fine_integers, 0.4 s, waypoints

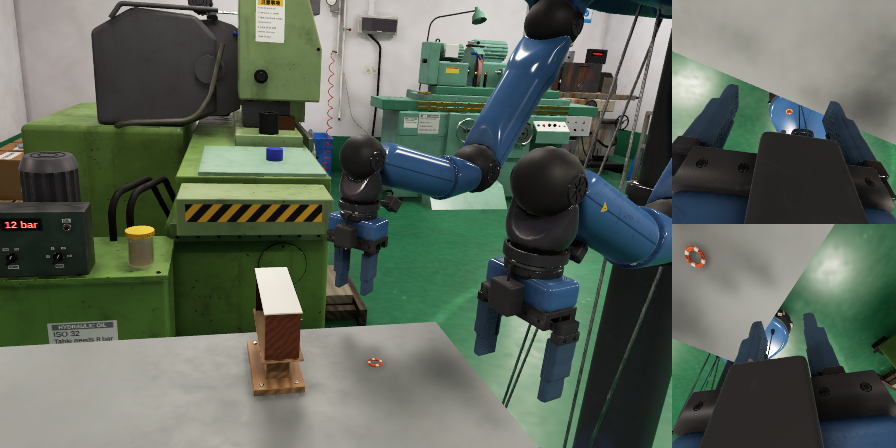R 599 -95 937, -1 0 -100, 46 -89 0, 42. L 586 269 979, 0 0 -100, 0 -100 0, 94. Camera 1055 667 1322, -45 -84 -30, -89 46 5
59922,-9479,93676,-30514,-7466,81,4180,58561,26936,97878,-31410,-1,9,9400

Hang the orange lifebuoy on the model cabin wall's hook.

61630,-248,91331,-28190,-13921,45,4180,58547,26938,97866,-31416,-1,5,9400
